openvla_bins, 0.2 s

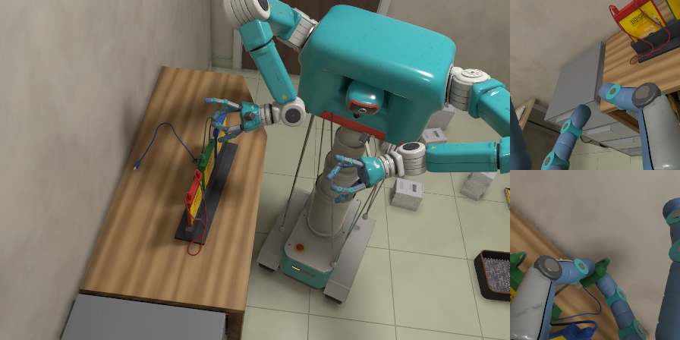R -109 -133 1275, -99 11 12, -1 -78 63, 6, tips 0 -9 121, 75 0 122, 0 10 121, -75 0 122. L 198 31 1186, -96 28 -3, -24 -77 59, 16, tips 0 15 123, 96 0 108, 0 -15 123, -96 0 108. Base. Camera 1196, 6 -63 -78

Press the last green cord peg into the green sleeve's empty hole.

126 139 143 133 123 126 0 128 128 128 128 128 128 128 128 128 128 128 128 128 128 128 128 128 128 32 128 128 128 128 128 128 128 128 128 128 128 128 128 128 128
